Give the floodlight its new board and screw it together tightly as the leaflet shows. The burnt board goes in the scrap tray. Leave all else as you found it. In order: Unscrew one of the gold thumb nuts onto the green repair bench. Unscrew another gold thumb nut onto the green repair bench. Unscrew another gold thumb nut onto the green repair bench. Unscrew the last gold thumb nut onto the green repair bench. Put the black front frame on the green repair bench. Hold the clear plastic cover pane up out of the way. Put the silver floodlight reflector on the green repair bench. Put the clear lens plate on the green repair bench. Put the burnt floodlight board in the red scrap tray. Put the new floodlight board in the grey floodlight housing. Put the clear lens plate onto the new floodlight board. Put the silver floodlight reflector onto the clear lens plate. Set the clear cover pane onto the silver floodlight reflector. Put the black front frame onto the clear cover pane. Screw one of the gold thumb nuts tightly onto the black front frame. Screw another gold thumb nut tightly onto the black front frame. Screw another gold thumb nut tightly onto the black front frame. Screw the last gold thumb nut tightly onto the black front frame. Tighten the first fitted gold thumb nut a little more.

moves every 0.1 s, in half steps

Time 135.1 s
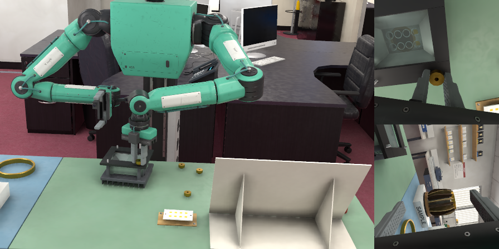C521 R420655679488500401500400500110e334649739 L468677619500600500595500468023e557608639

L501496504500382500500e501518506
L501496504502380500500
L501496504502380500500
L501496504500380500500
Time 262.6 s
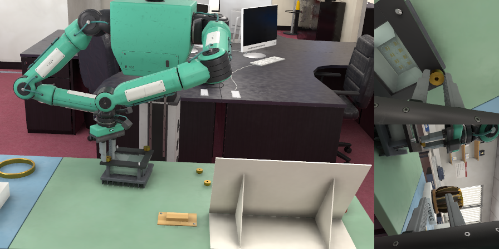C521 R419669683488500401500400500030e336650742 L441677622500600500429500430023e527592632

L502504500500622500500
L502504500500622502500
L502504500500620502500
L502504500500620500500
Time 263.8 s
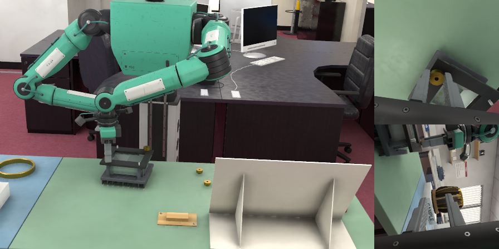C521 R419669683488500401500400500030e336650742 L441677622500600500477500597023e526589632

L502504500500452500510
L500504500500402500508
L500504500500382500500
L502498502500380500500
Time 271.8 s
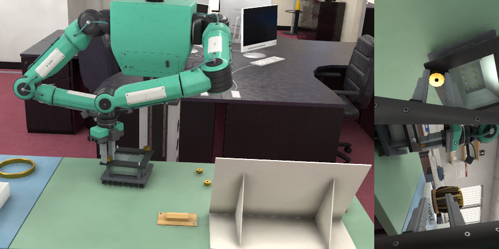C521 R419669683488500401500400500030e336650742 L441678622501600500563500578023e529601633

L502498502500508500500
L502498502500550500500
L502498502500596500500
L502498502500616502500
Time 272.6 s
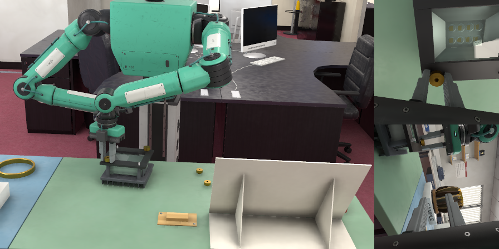C521 R419669683488500401500400500030e336650742 L441678622501600500589499454023e528596632

L502498502500622502500
L502498502500620502500
L502498502500618502500
L502498502500620502500
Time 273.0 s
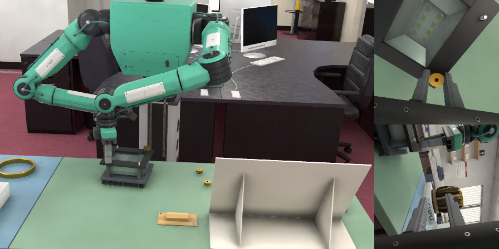C521 R419669683488500401500400500030e336650742 L441678622500600500519500402023e528594632

L502498502500618502500
L502498502500618502500
L502498500500620502500
L502498500500620500500
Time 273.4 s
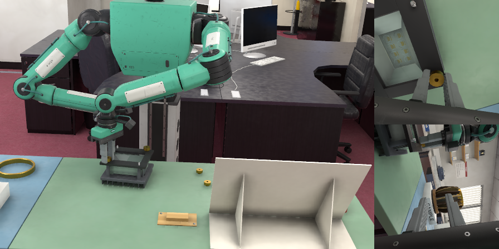C521 R419669683488500401500400500030e336650742 L441678622500600500445500417023e528593632

L502498500500620500500e492490499
L502498500500620500500
L502498500500620502500
L502498500500620502500
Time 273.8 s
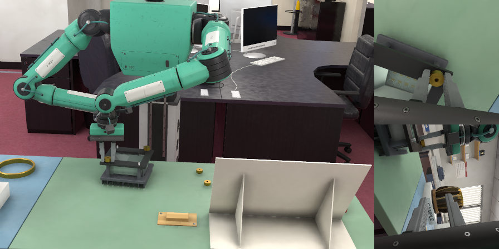C521 R419669683488500401500400500030e336650742 L441678622500600501400500502023e527591632

L502498500498620502500
L502498500498620502500
L502498500500618502500
L502498500500620500500
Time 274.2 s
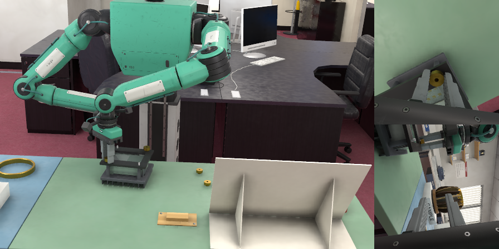C521 R419669683488500401500400500030e336650742 L441678622500600501439500579023e526591632

L502498500500612502500e494490499
L502498500500570502500
L502498500500526500500
hold
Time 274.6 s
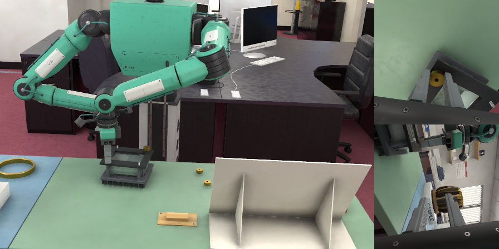C521 R419669683488500401500400500030e336651742 L441678622501600501478500598023e526589632

hold
L502498500500450500510
L502498500500400500508
L502498500500380500500
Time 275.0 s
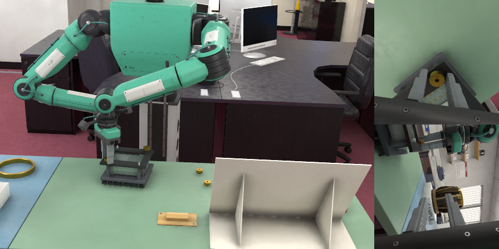C521 R419669683488500401500400500030e336651742 L441678622500600501445500584031e526590632

L502498502500380500500
L503498504500380500500
L503498504500380500500
L502500502500380500500
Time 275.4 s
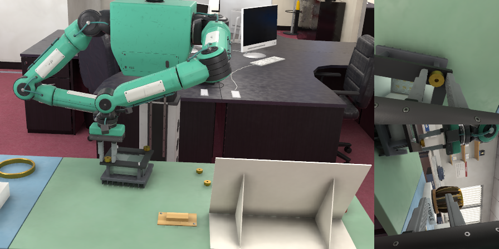C521 R419669683488500401500400500030e336651742 L441678622500600500400500498031e527591632

L502500502500380500500
L502498502500380500500
L502498502500380500500
L502498502500380500500
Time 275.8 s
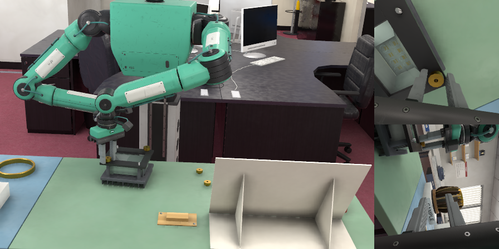C521 R419669683488500401500400500030e336651742 L441678622500600500439500421031e527593632

L502498502500380500500
L501498504500380500500e496502501
L501498504500382500500
L502498502500382500500
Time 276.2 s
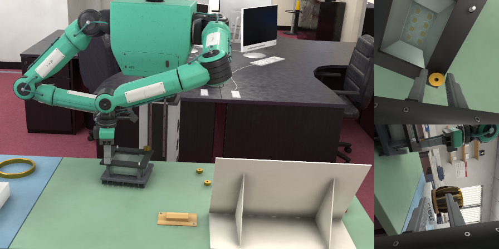C521 R419669683488500401500400500030e336650742 L441678622500600500513500401031e527594632

L504498501500380500500
L502498502500380500500
L502498502500380500500
L502498502500382500500
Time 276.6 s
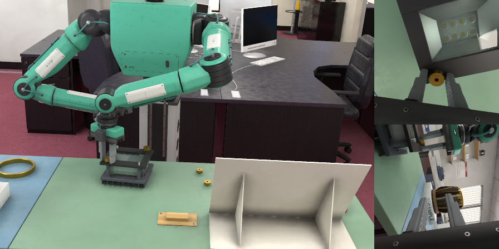C521 R419669683488500401500400500030e336650742 L441678622500600500591500458031e528596632

L502498502500380498500
L502498502500380498500
L502498502500382500500
L502498502500380500500e500510502
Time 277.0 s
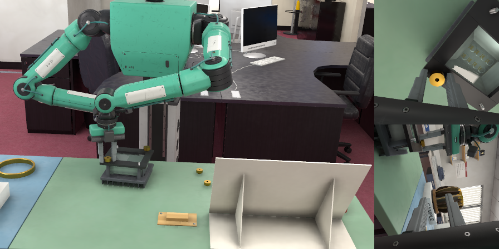C521 R419669683488500401500400500030e336650742 L441678622500600500590500544031e529599633

L502500502500388500469
L502498502500430500500
L502498502500474500500
hold
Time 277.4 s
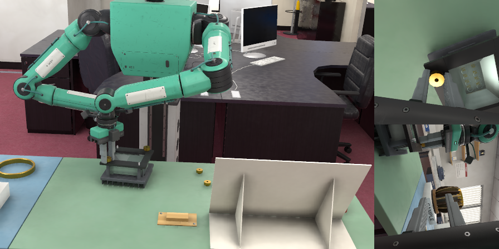C521 R419669683488500401500400500030e336650742 L441678622501600500563500578023e529601633

L502498502500508500500
L502498502500550500500
L502498502500596500500
L502498502500616500500
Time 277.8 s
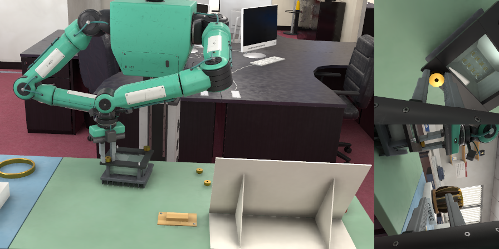C521 R419669683488500401500400500030e336650742 L441678622501600500592499540023e529599633

L502498502500618502500
L502498500500620502500
L502498500500620502500e494482497
L502498500498620502500
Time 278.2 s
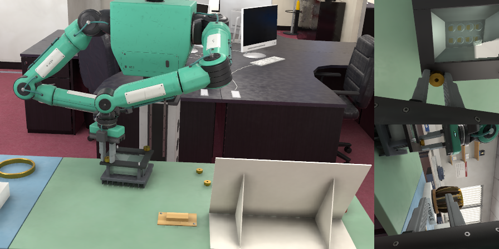C521 R419669683488500401500400500030e336650742 L441678622501600500589499454023e528596632

L502498500498620502500
L502498500500620502500
L502498500500620500500
L502498500500620502500
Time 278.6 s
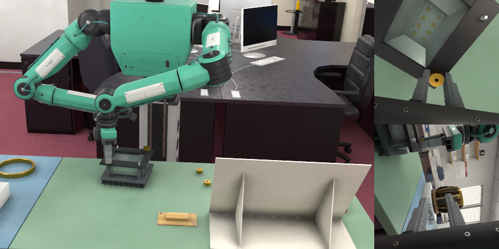C521 R419669683488500401500400500030e336650742 L441678622500600500519500402023e528594632

L502498500500620502500
L502498502500622500500
L502498502500622500500
L502498502500620500500
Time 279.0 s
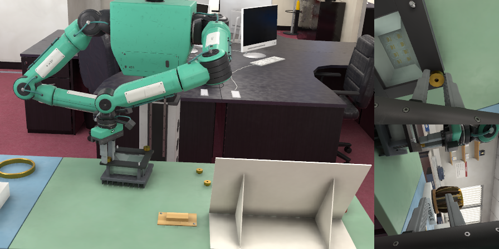C521 R419669683488500401500400500030e336650742 L441678622500600500435500424023e527593632

L502498502500620502500
L502498502500618502500e494490499
L502498502500620502500
L502498500498620500500
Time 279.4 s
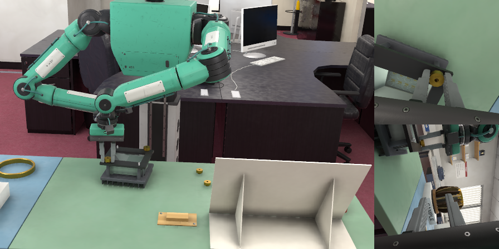C521 R419669683488500401500400500030e336650742 L441678622500600501400500504023e527591632

L502498500498620502500
L502498500500620502500
L502498502500612502500
L502498502500568502500
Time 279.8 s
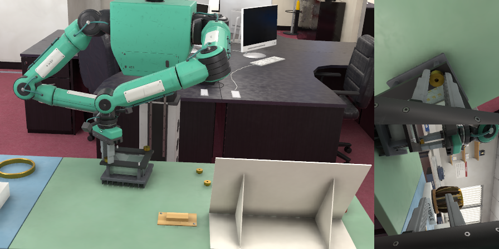C521 R419669683488500401500400500030e336650742 L441678622500600500435500576023e526590632

L502498502500526500500
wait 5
L504498501
hold
hold
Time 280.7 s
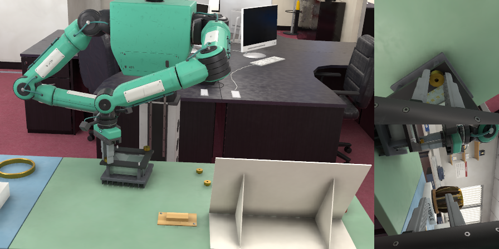C521 R419669683488500401500400500030e336650742 L441678622501600500439500579023e526590632

L504498501500450502510
L504498501500400500508
L502498502500382500500e498502500
L500498502500380500500
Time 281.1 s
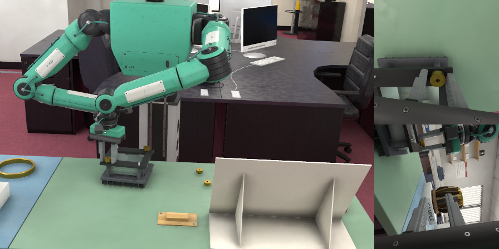C521 R419669683488500401500400500030e336650742 L441678622500600500402500522031e527591632

L500498502500380500500
L502498502500380500500
L502498502500378500500
L502498502500378500500
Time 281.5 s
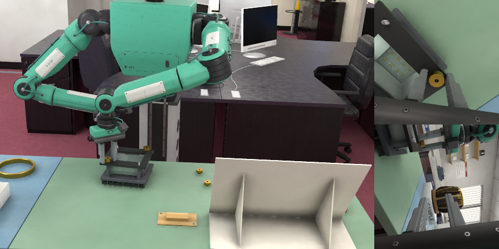C521 R419669683488500401500400500030e336650742 L441678622500600500423500437031e527592632

L502498502500380500500
L502498502500380500500e498502500
L502498502500380500500
L500498502498380500500
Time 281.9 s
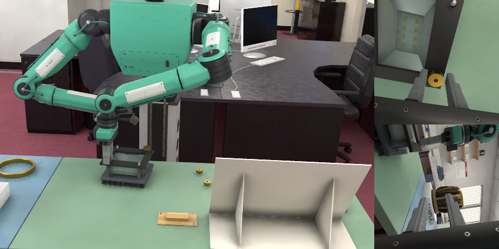C521 R419669683488500401500400500030e336650742 L441678622500600500490500400031e528593632

L502498502500380500500
L502498502500380500500
L502498502500382500500
L502498502500380500500
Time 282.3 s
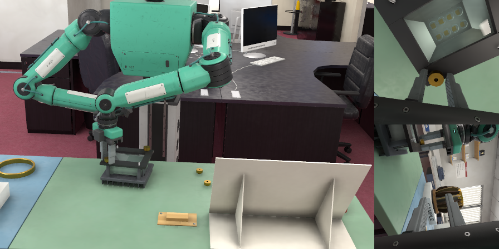C521 R419669683488500401500400500030e336650742 L441678622500600500579500438031e528596632

L502498502500380500500
L502498502500380498500
L502498502500378498500
L502498502500380500500e502508502
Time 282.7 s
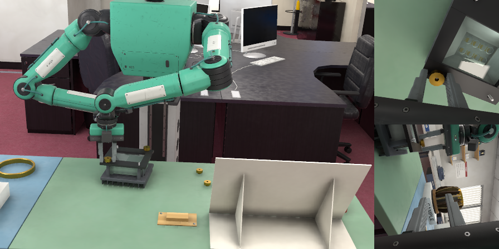C521 R419669683488500401500400500030e336650742 L441678622500600500597500524031e529598633

L504500501500380500500
L503498504500390500469
L503498504500430500500
L502498502
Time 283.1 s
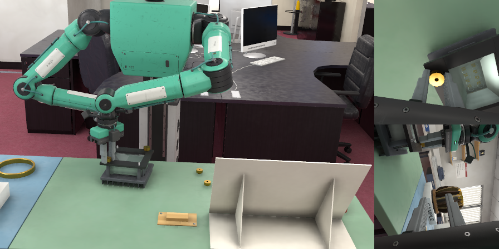C521 R419669683488500401500400500030e336650742 L441678622500600500563500578023e529600633

L502498502500496500500
L502498502500508500500
L502498502500550500500
L502498502500596500500
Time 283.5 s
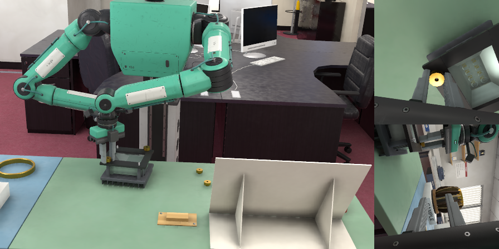C521 R419669683488500401500400500030e336650742 L441678622500600500580500559023e529600633

L502498502500616500500
L502498502500618500500
L502498502500618500500
L504498501500620500500e494482497
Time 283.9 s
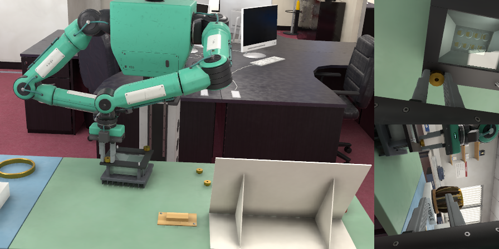C521 R419669683488500401500400500030e336650742 L441678622501600500597499475023e528598633

L504498501500620502500
L504498501500618502500
L504498501500620502500
L504498501500620502500
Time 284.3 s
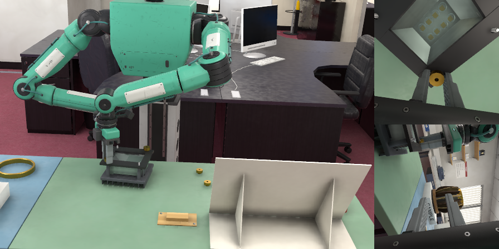C521 R419669683488500401500400500030e336650742 L441678622500600500541500409023e528595632

L504498501500618502500
L504498501500620500500
L504498501500620500500
L504498501500620500500e494486499
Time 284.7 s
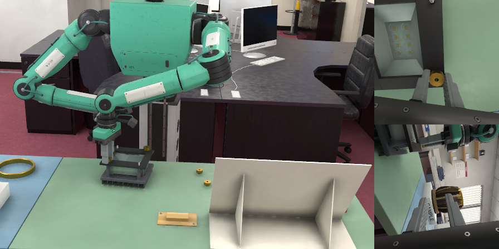C521 R419669683488500401500400500030e336650742 L441678622500600500464500407023e527593632

L504498499500620500500
L504498499500620502500
L504498499500618502500
L504498499498620500500
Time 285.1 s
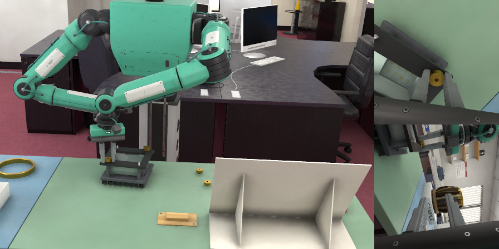C521 R419669683488500401500400500030e336650742 L441678622500600501405500469023e527592632

L504498499498620500500
L504498499498620502500
L504498499498620502500
L504498499500622500500
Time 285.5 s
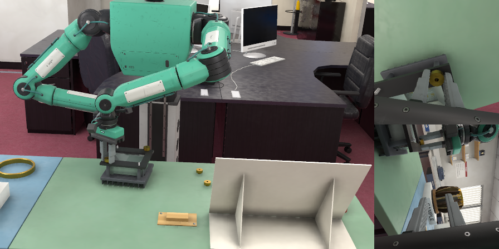C521 R419669683488500401500400500030e336650742 L441678622500600500423500564023e527591632

L504498499500620500500
L504498499500610500500
L504498499500570502500
L502498500500526502500
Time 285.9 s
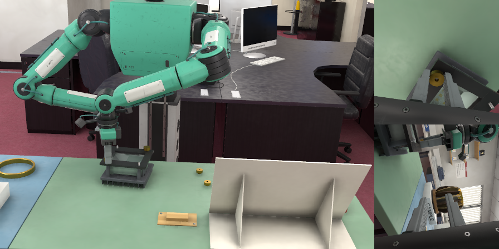C521 R419669683488500401500400500030e336650742 L441678622500600501477499597023e526590632

hold
hold
L502498500500454500510e500496500
L502498500500408500508
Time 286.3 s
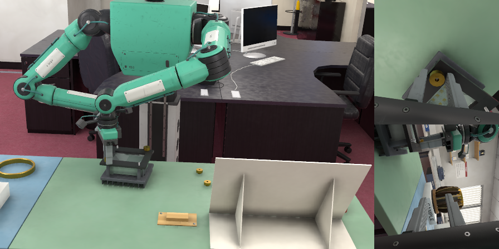C521 R419669683488500401500400500030e336650742 L441678622500600501456500590033e526590632

L502498502500388500500
L502498502500388500500
L503498504500388500500
L503498504500388500500
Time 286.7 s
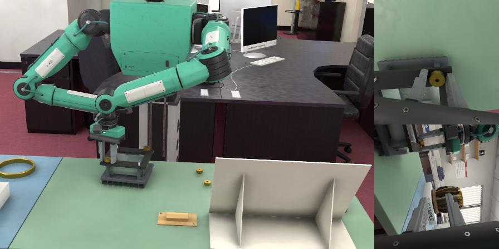C521 R419669683488500401500400500030e336650742 L441678622500600500407500537031e527591632

L502498502500388500500
L502498502500388500500e498502500
L502498502500388500500
L502498502500396500469
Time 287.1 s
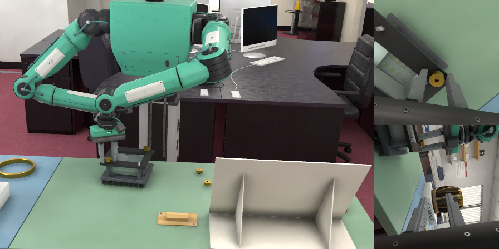C521 R419669683488500401500400500030e336650742 L441678622500600500411500455031e527591632

L502500502500436500500
L502498502500476500500
hold
L502500502500508500500
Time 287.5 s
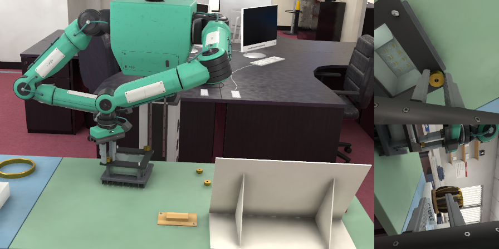C521 R419669683488500401500400500030e336650742 L441678622500600500426500432024e527592632

L502500502500546500500
L502500502500586500500
L502500502500606500500
L502500502500610500500
